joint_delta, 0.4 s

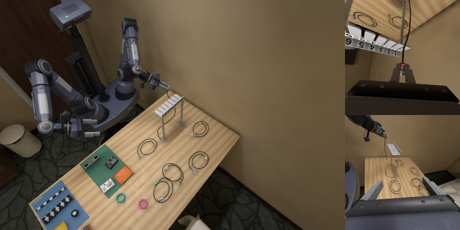R joints 36 -12 -7 114 48 82 47, 341 -282 420, 51 74 -43, 86 -42 29, 110. L joints -14 2 18 129 -88 61 107, 442 215 381, 76 40 -51, -47 88 0, 12. Torso joints 551. Base. Camera 1005 -474 1271, -36 48 -80, 80 59 -1

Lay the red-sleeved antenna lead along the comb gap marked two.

L511575484521413502604488 B500500500
